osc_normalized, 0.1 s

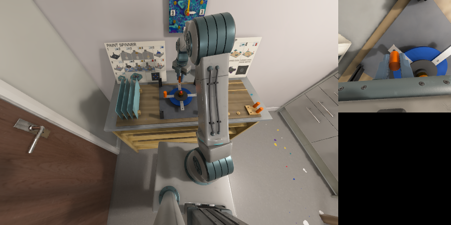R 590 107 114, 0 0 -100, -59 -81 0, 19. Base. Camera -9 154 660, 51 3 -86, 5 -100 0

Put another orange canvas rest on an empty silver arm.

[0.000, 0.006, -0.038, 0.014, 0.015, -0.001, 0.84, 0.000, 0.000, 0.000]
